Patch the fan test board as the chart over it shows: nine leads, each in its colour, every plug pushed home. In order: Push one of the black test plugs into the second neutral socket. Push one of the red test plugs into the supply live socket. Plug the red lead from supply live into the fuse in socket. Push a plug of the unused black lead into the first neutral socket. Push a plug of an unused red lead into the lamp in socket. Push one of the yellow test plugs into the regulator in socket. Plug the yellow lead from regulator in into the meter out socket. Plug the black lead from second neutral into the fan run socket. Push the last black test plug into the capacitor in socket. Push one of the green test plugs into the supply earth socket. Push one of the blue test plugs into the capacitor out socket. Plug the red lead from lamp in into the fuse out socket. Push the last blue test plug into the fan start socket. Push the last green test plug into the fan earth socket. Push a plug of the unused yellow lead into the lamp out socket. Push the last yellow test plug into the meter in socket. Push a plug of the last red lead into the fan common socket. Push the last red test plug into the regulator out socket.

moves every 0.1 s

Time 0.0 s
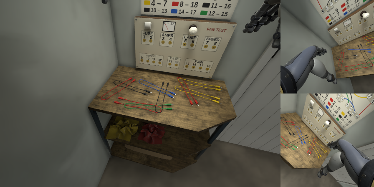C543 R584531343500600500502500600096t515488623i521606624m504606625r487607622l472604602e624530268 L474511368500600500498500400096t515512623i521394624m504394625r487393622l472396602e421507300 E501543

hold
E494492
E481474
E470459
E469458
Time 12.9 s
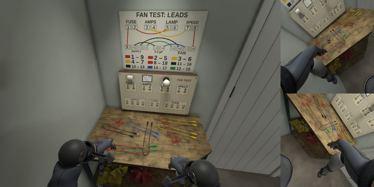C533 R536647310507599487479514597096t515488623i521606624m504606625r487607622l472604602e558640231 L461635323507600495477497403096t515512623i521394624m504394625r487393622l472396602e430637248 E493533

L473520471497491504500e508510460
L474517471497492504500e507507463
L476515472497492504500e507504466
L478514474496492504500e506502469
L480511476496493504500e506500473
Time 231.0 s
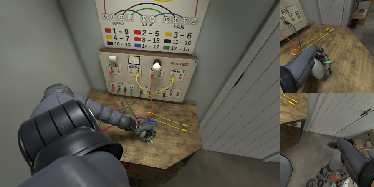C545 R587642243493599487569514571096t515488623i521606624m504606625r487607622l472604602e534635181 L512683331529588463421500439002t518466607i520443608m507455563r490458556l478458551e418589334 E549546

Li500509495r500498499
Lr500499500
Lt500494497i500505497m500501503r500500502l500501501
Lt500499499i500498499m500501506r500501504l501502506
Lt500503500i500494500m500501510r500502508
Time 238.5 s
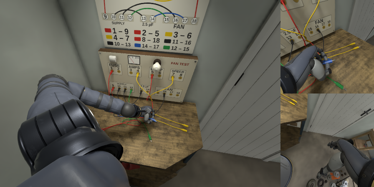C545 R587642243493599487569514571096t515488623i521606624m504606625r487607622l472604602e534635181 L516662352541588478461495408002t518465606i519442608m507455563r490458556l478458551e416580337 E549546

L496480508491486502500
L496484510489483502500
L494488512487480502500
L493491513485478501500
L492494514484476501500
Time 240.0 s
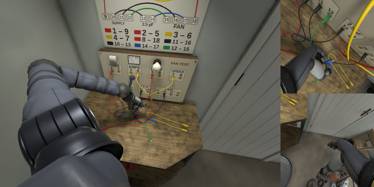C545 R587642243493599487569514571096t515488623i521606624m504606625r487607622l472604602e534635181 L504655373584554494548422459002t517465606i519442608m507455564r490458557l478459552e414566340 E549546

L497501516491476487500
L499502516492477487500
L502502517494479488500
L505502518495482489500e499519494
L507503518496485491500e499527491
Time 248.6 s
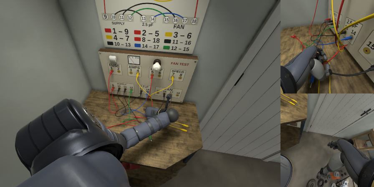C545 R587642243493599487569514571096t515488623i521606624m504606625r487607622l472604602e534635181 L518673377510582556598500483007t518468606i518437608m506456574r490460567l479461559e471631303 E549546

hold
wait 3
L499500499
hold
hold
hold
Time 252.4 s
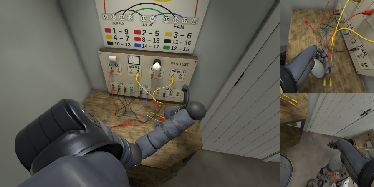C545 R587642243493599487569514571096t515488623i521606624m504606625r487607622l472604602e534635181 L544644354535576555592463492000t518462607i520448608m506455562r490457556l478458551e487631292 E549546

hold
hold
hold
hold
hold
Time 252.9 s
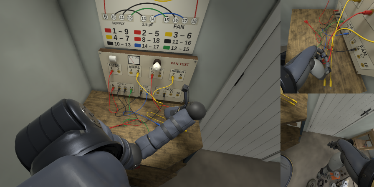C545 R587642243493599487569514571096t515488623i521606624m504606625r487607622l472604602e534635181 L544644354535576555592463492000t518462607i520448608m506455562r490457556l478458551e487631292 E549546

hold
hold
hold
hold
hold
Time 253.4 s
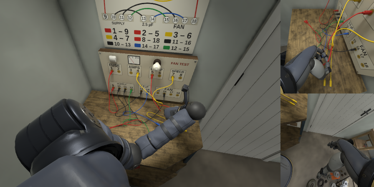C545 R587642243493599487569514571096t515488623i521606624m504606625r487607622l472604602e534635181 L544644354535576555592463492000t518462607i520448608m506455562r490457556l478458551e487631292 E549546

hold
hold
hold
hold
hold
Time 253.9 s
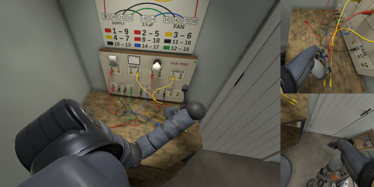C545 R587642243493599487569514571096t515488623i521606624m504606625r487607622l472604602e534635181 L544644354535576555592463492000t518462607i520448608m506455562r490457556l478458551e487631292 E549546

hold
hold
hold
hold
hold
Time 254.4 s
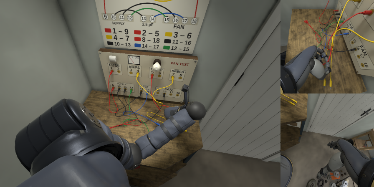C545 R587642243493599487569514571096t515488623i521606624m504606625r487607622l472604602e534635181 L544644354535576555592463492000t518462607i520448608m506455562r490457556l478458551e487631292 E549546

hold
hold
hold
hold
hold
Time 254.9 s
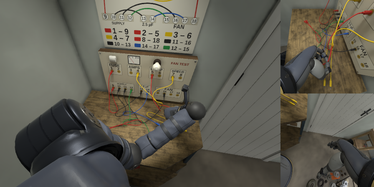C545 R587642243493599487569514571096t515488623i521606624m504606625r487607622l472604602e534635181 L544644354535576555592463492000t518462607i520448608m506455562r490457556l478458551e487631292 E549546

L494500488498501497500
L488501476497503494500
L484501471497503492500
L485500471498503492500e475508478
L486500473498503493500e473506485
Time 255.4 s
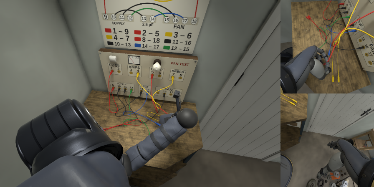C545 R587642243493599487569514571096t515488623i521606624m504606625r487607622l472604602e534635181 L538644342547573550587452489000t518462607i520448608m506455562r490457556l478458551e479634283 E549546

L487501475497503493500e474504486
L487502477497503494500e477503483
L488501478498503494500e479502481
L489501479498502495500e481501482
L491501481498502495500e482500484
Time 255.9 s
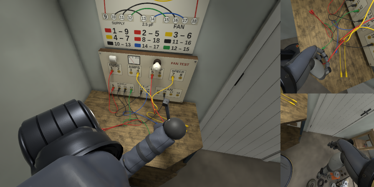C545 R587642243493599487569514571096t515488623i521606624m504606625r487607622l472604602e534635181 L532644330557570544581442488000t518462607i520448608m506455562r490457556l478458551e466636274 E549546

L492501483498502496500e483499485
L492500485498502496500e484498486
L493500487498501496500e485498488
L494501488499501497500e487499490
L496500492499501498500
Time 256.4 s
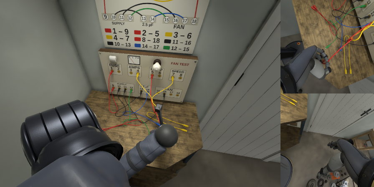C545 R587642243493599487569514571096t515488623i521606624m504606625r487607622l472604602e534635181 L528645322563567540576437487000t518462607i520448608m506455562r490457556l478458551e458635267 E549546

L497500495
L499500498500500499500
hold
hold
hold
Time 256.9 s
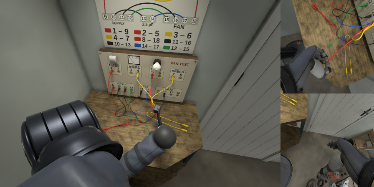C545 R587642243493599487569514571096t515488623i521606624m504606625r487607622l472604602e534635181 L528644321564566540575436487000t518462607i520448608m506455562r490457556l478458551e456635266 E549546

hold
hold
hold
hold
L500500499
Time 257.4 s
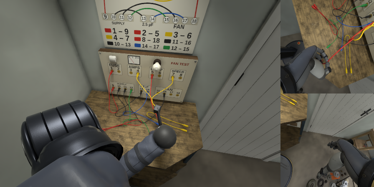C545 R587642243493599487569514571096t515488623i521606624m504606625r487607622l472604602e534635181 L528644321563566540575436487000t518462607i520448608m506455562r490457556l478458551e456635266 E549546

hold
hold
hold
L507502504499501500500
L515504509
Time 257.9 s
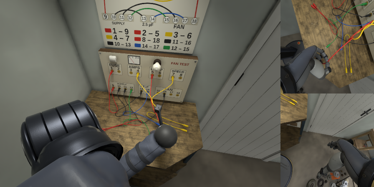C545 R587642243493599487569514571096t515488623i521606624m504606625r487607622l472604602e534635181 L530645322564567539575436487000t518462607i520448608m506455562r490457556l478458551e457635266 E549546

L517506511499501501500
L515508510499500502500e514501511
L512510509499499503500e510501516
L508512509500498503500e508501515
L505514510500497504500e508501510
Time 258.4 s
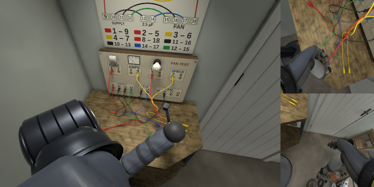C545 R587642243493599487569514571096t515488623i521606624m504606625r487607622l472604602e534635181 L536651328560570539578439489000t518462607i520448608m506455562r490457556l478458551e464636273 E549546

L503516511500496505500
L501517512500496506500
L498518512501496507500
L497517514501495507500
L496518515500496507500
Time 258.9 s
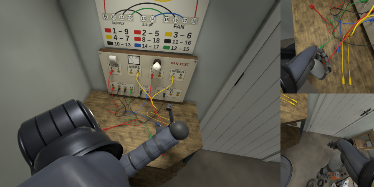C545 R587642243493599487569514571096t515488623i521606624m504606625r487607622l472604602e534635181 L535660335548576544586449495000t518462607i520448608m506455562r490457556l478458551e468636276 E549546

L496518515500496508500
L495517515501496508500
L495516515500496508500e507498514
L495515516500496508500
L495513517500497509500
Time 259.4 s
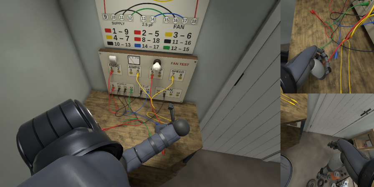C545 R587642243493599487569514571096t515488623i521606624m504606625r487607622l472604602e534635181 L532669343533582547593462501000t518462607i520448608m506455562r490457556l478458551e473635282 E549546

L495512517500497509500
L495511516499496509500
L495511516499496510500
L496510515500497509500
L496508513500498508500
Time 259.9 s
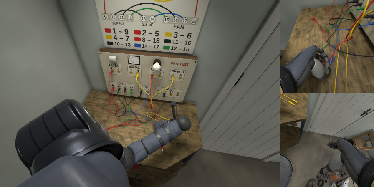C545 R587642243493599487569514571096t515488623i521606624m504606625r487607622l472604602e534635181 L529676352516586548597479507000t518462607i520448608m506455562r490457556l478458551e479633289 E549546

L497506509500498505500
L498503505500499503500
L499501502
hold
L500500500
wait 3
Lt500492496i500508495m500500501
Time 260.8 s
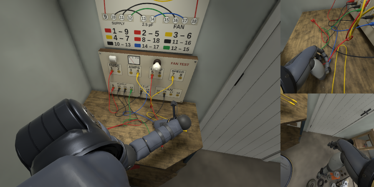C545 R587642243493599487569514571096t515488623i521606624m504606625r487607622l472604602e534635181 L528677354511587548598483508000t518462607i520448608m506455562r490457556l478458551e481633291 E549546

Lt500498497i500501497m500501505r500502503l500501501
Lt499504499i498493499m500501506r500502507l501502506
L500498499t499507501i498490500m500501510r500501506l501502505
L499488496500502500500t499508501i498490500r500501504
L499478494500506500500t500505501i499495501m500500505r500500502l500500502
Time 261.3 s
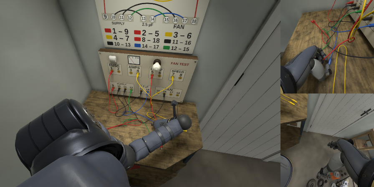C545 R587642243493599487569514571096t515488623i521606624m504606625r487607622l472604602e534635180 L528673353513587548598482506007t517469606i518438607m506457573r490460563l479461556e480633291 E549546

L498477493500513501500t500501500i500499500r500500502e482503503
L499481492500519501500r500500502l500500502
L499485492500523502500r500500502
L499487493500525502500r500500502l500500502
L499488493501527501500
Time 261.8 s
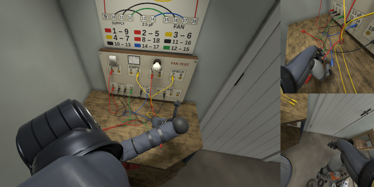C545 R587642243493599487569514571096t515488623i521606624m504606625r487607622l472604602e534635181 L528665349526587541595485473007t518469607i518437608m506456574r490459565l478461559e468634292 E549546

L499489493501528501500e463497510
L499490492501529501500e462495514
L499491493501529501500l501500500e463493515
L500491493501529501500e464490515
L500491493501529501500e464487517
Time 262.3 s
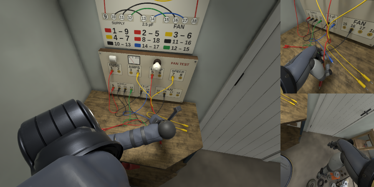C545 R587642243493599487569514571096t515488623i521606624m504606625r487607622l472604602e534635181 L529659344542587525569488428007t518469606i518437608m506456574r490459566l479461559e449631299 E549546

L501492492501530501500e464484518
L501493492501530501500e466482519
L501495492501529500500e467479521
L501497492501529500500e469477522
L502499491501529500500e472474523
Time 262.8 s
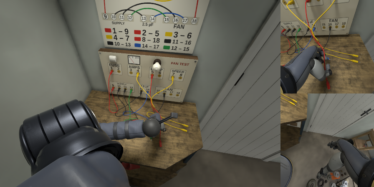C545 R587642243493599487569514571096t515488623i521606624m504606625r487607622l472604602e534635181 L529656339548588499516491402007t518468606i518437608m506456574r490459566l479461559e431621310 E549546

L503500491502529500500e476472524
L503503490502529500500
L502504491501529499500
L501505492501529499500
L500507493501529499500
